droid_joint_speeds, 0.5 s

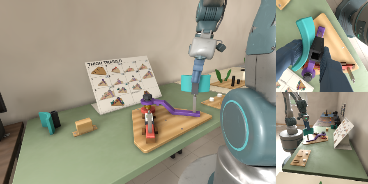R joints 23 -3 125 9 56 -82, 381 -114 179, 8 11 -99, -81 59 0, 41. Torso joints 20. Base. Camera -110 261 321, 93 -24 -29, -27 -96 -7

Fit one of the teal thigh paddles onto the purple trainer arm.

[0.00, 0.03, 0.04, 0.01, -0.08, -0.02, 0.65, 0.000, 0.000, 0.000, 0.000]
